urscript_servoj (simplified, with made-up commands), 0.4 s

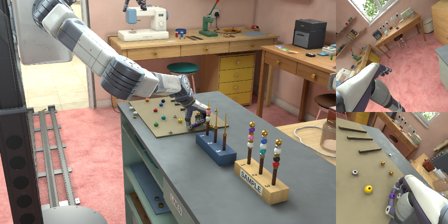R joints 44 59 -72 99 40 -39 38, 543 -275 4, 1 0 -100, 96 29 1, 4, tips 18 32 106, 19 60 108, 7 43 67, -10 40 59, -21 40 54. L joints 79 74 -51 117 69 -96 52, 500 375 385, 0 0 -100, -96 -29 0, 96, tips 15 12 123, 21 -106 124, 4 -106 125, -13 -107 122, -28 -104 102. Torso joints 760. Base. Camera -22 -1452 591, 33 87 -37, 93 -36 0
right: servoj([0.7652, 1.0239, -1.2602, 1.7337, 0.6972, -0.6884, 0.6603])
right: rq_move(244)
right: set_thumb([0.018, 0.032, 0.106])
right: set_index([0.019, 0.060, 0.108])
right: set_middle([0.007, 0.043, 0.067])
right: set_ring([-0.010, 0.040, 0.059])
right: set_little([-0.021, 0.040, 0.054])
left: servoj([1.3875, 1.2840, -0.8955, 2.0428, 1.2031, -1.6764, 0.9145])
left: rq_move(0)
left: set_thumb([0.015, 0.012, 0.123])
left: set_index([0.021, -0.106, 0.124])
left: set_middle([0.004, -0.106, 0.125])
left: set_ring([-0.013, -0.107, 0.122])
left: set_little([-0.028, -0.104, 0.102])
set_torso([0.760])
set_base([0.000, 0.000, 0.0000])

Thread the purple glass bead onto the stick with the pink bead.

right: servoj([0.8148, 1.0828, -1.2387, 1.8118, 0.7746, -0.7475, 0.6292])
right: rq_move(254)
right: set_thumb([0.018, 0.035, 0.105])
right: set_index([0.019, 0.056, 0.106])
right: set_middle([0.007, 0.044, 0.064])
right: set_ring([-0.010, 0.041, 0.058])
right: set_little([-0.021, 0.041, 0.053])
set_base([0.000, 0.000, -0.0001])
